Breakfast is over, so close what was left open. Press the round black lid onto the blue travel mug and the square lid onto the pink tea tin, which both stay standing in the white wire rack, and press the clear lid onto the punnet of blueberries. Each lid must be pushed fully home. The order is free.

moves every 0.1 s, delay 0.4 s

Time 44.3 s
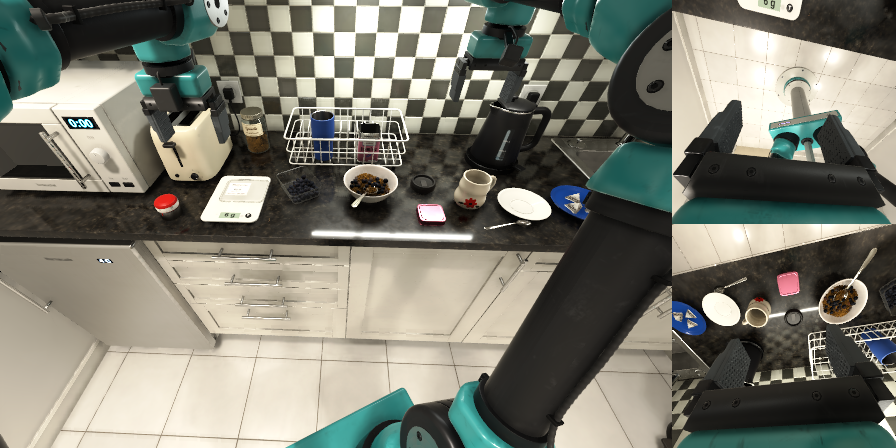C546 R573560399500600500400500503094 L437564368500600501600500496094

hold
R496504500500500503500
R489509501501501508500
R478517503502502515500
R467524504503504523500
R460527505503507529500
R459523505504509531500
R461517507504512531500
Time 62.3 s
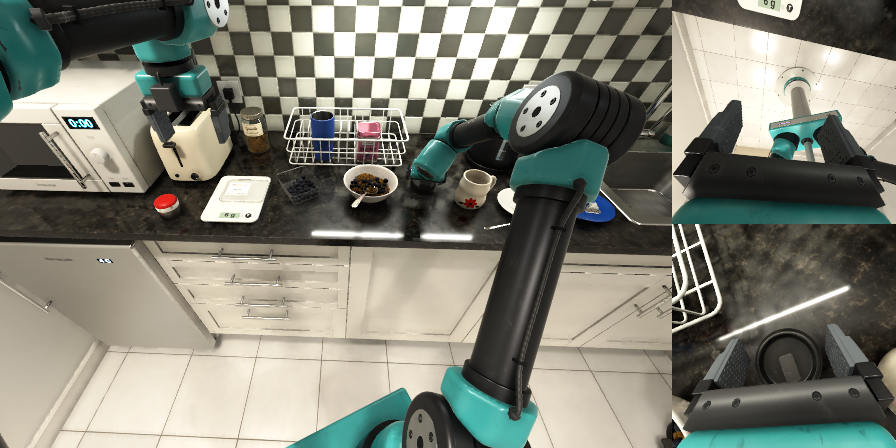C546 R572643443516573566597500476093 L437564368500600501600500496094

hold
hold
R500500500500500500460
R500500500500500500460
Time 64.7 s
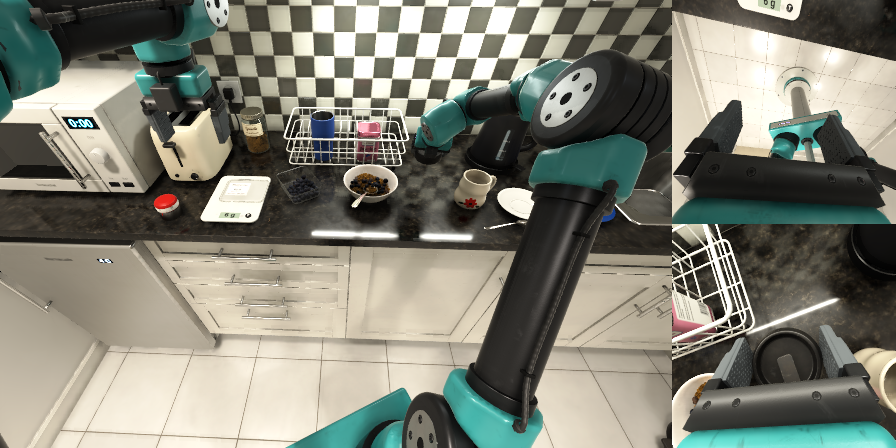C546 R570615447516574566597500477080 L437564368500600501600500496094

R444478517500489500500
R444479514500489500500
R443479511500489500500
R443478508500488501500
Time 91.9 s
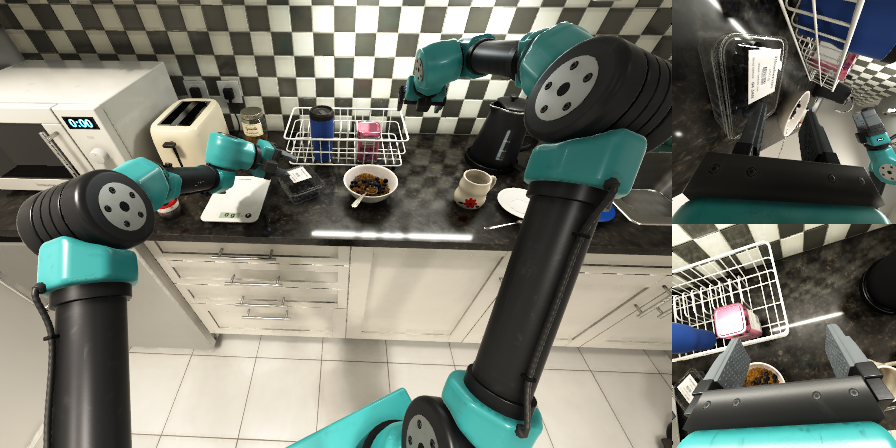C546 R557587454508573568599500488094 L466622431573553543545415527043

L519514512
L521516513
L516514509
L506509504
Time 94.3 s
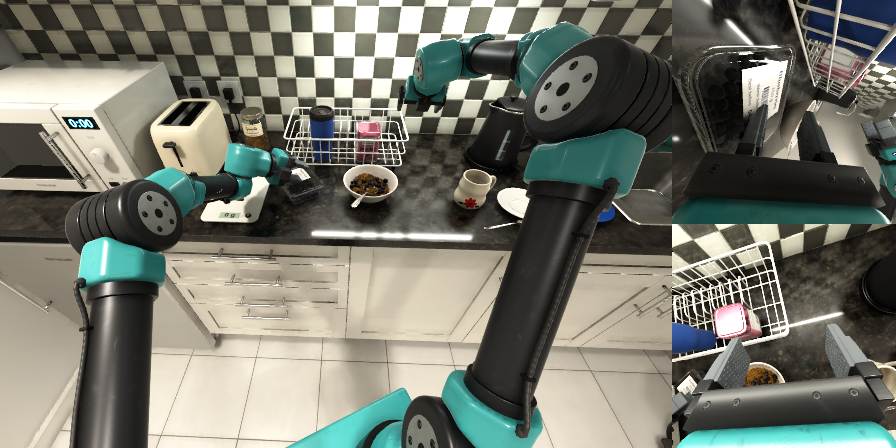C546 R557586454508573568599500489094 L474631437574552544545414526039

hold
hold
R500500500
hold
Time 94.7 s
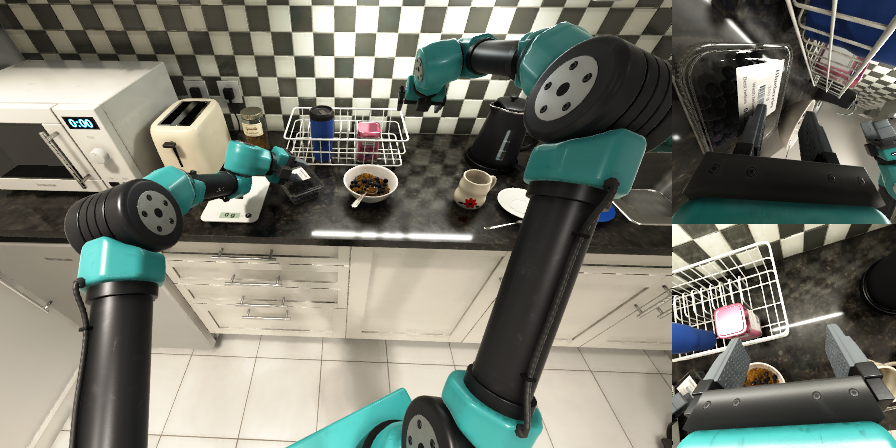C546 R557586454508573568599500488094 L474630436573553543545415527042

L500502500
L500499500
hold
L500501500
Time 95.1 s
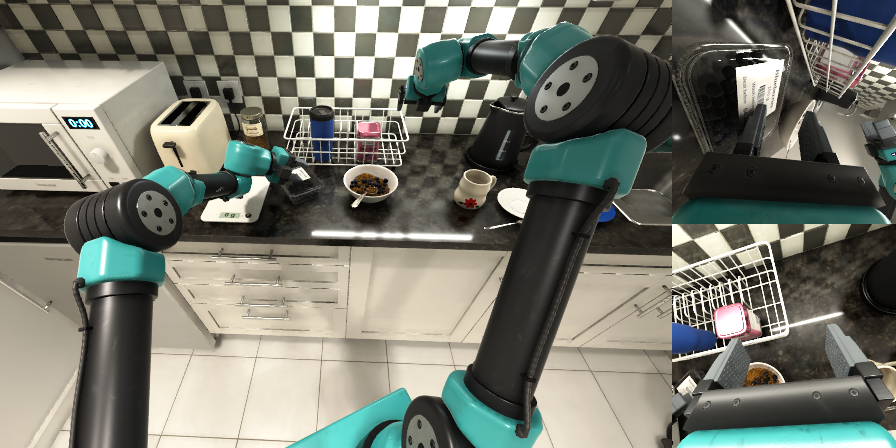C546 R557586454508573568599500488094 L474630436573553543546415527042

L500506500
L500512500
L500517500
L500522500
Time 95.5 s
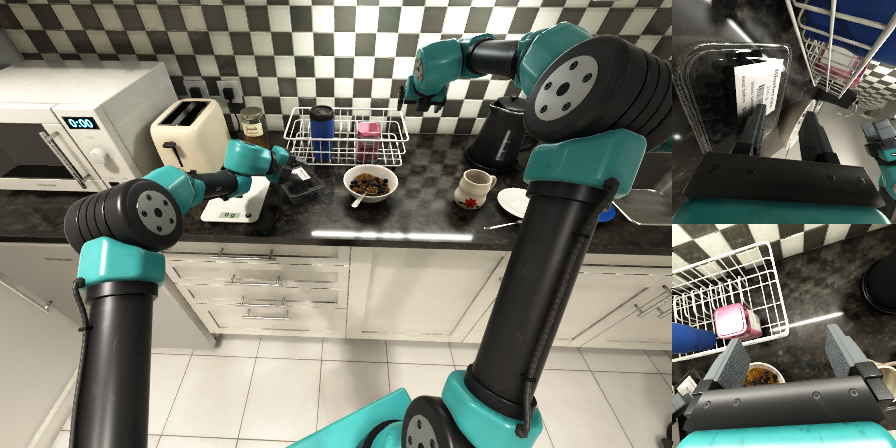C546 R557586454508573568599500488094 L474630436573553543546415527043

L501523501
L501523501
L501523501
hold
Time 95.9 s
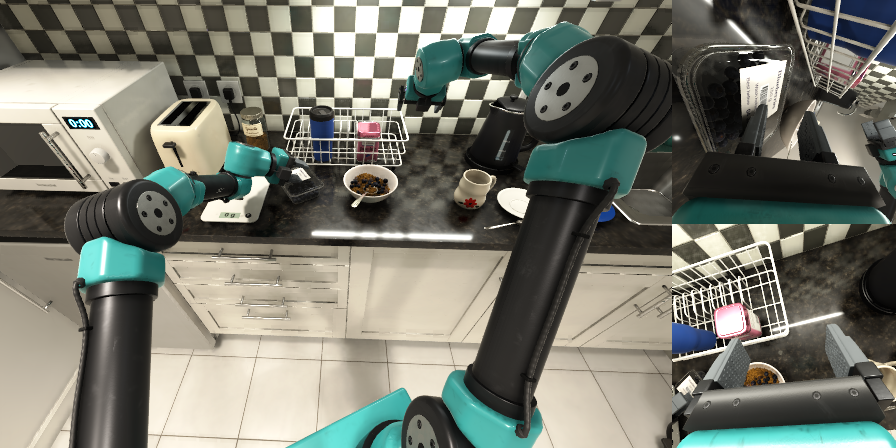C546 R557586454508573568599500488094 L474631436573552544545415526039

L502515501
L502503501
L501499501
hold
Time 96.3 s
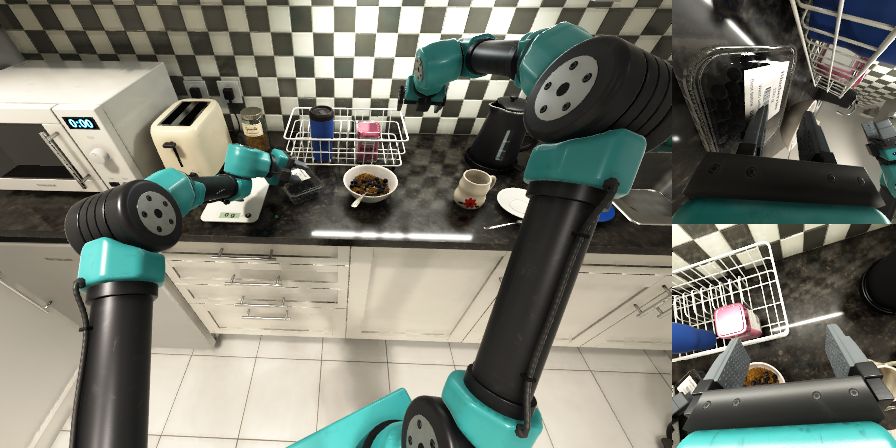C546 R557586454508573568599500489094 L474631436574552544545414526038

L500503500
hold
hold
hold
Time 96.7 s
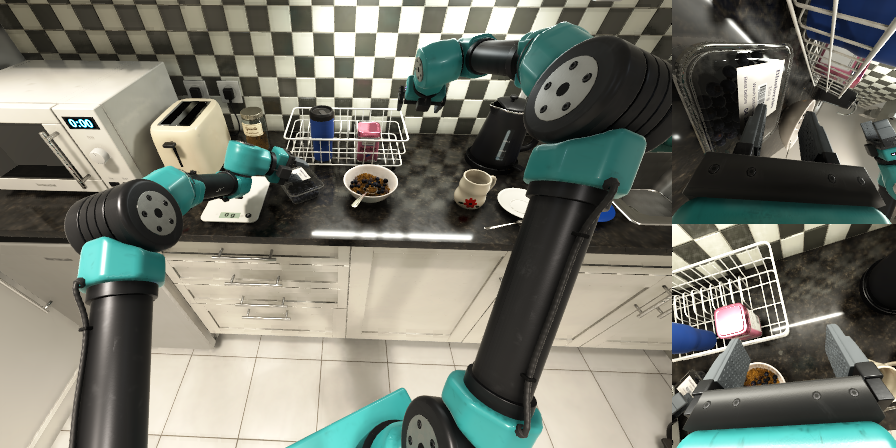C546 R557586454508573568599500489094 L474630436573553543545415527042

L499497500
L497488498
L491475494
L485466489
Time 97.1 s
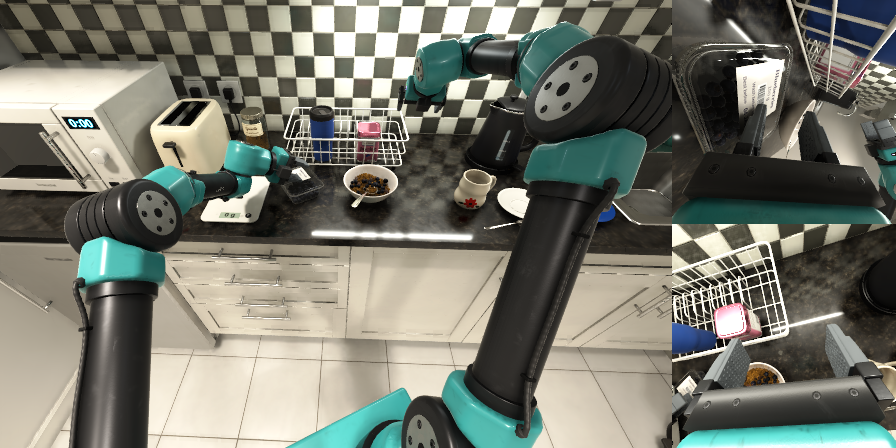C546 R557586454508573568599500488094 L474630436573553543546415527042

L476465481
L469466475
L466469473
L467472474
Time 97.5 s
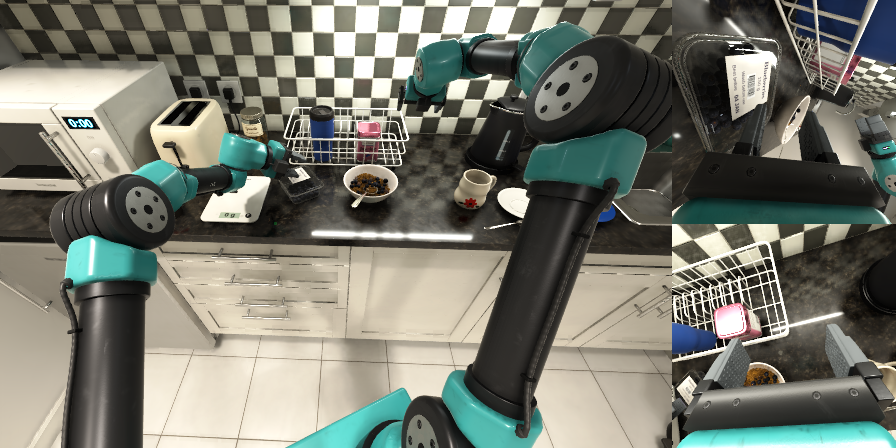C546 R557586454508573568599500488094 L471622434573553543546415527043

L474479480
L484487487
L493495494
L498498498
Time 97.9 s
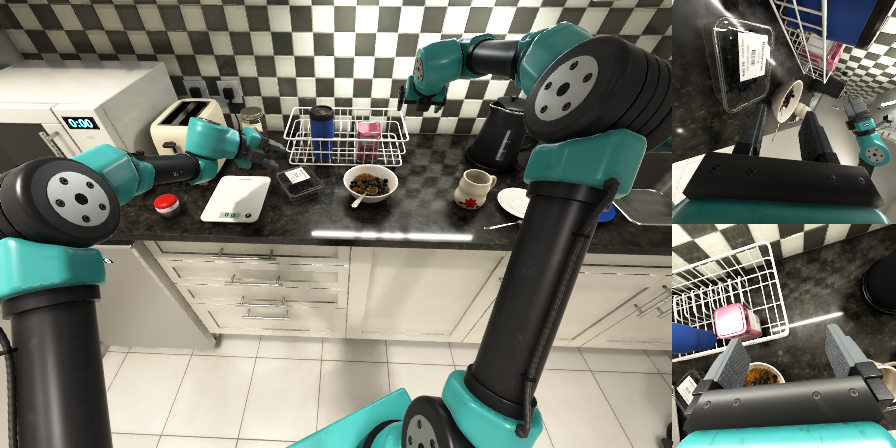C546 R557586454508573568599500489094 L458608424573553543546415527043

hold
hold
hold
hold
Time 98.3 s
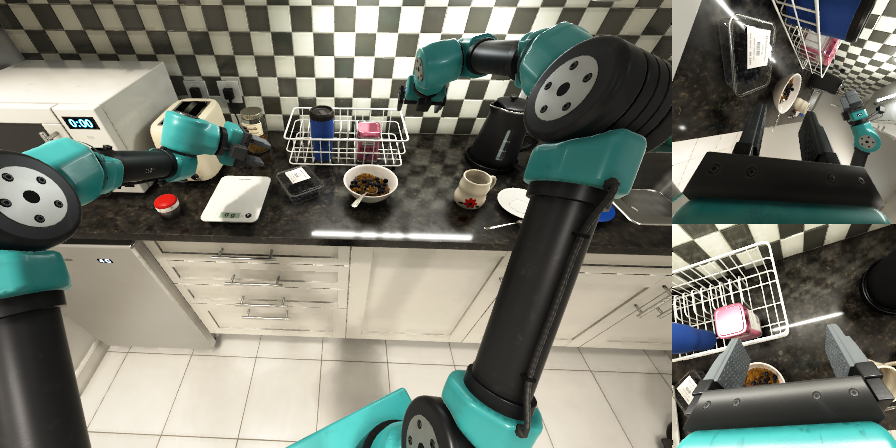C546 R557586454508573568599500488094 L452603419573553543546415527043

hold
hold
hold
hold
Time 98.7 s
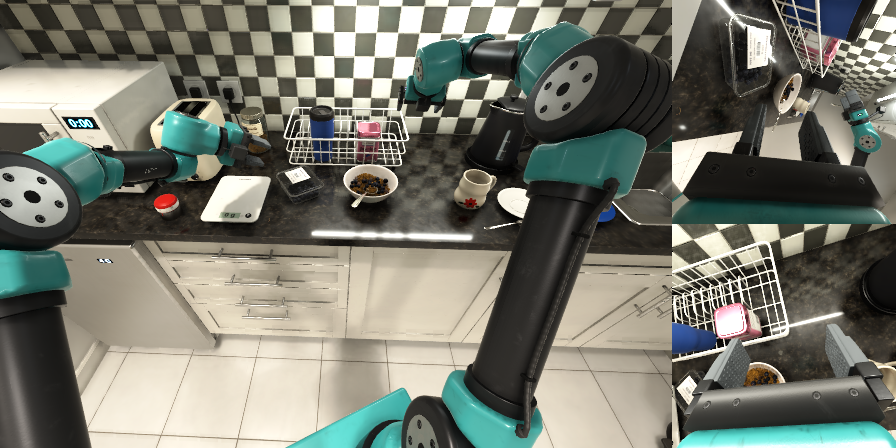C546 R557586454508573568599500488094 L452603419573553543546415527043

hold
hold
hold
hold
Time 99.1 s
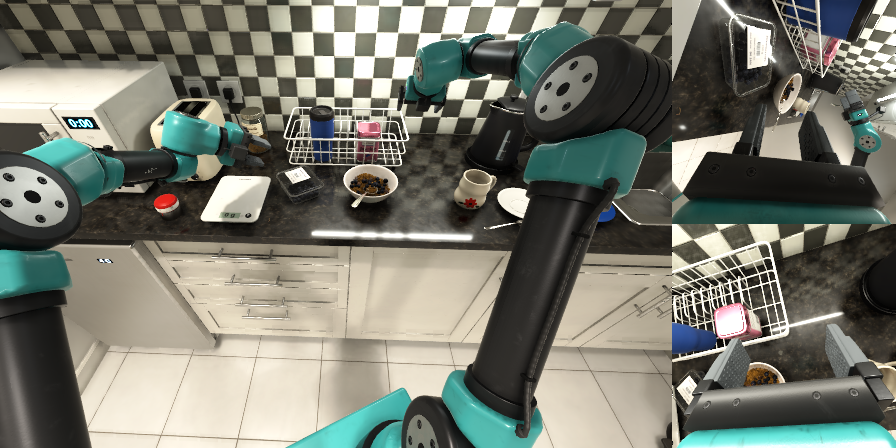C546 R557586454508573568599500488094 L452603419573553543546415527043

hold
hold
hold
hold
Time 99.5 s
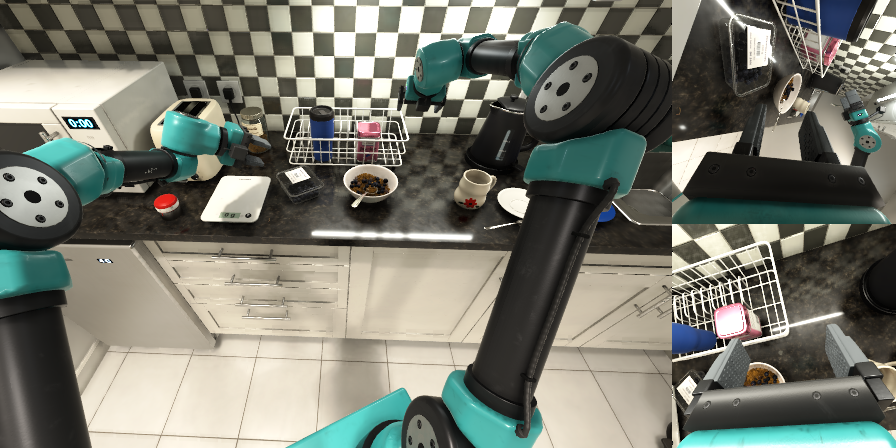C546 R557586454508573568599500488094 L452603419573553543546415527043

hold
hold
hold
hold
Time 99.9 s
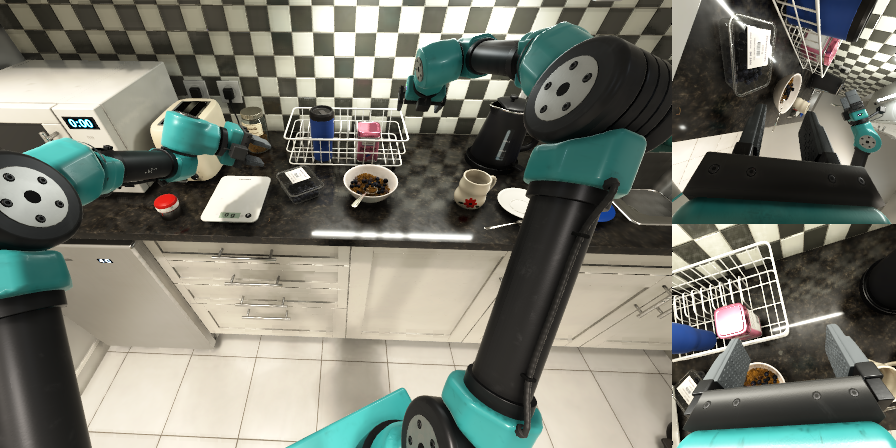C546 R557586454508573568599500488094 L452603419573553543546415527043

done
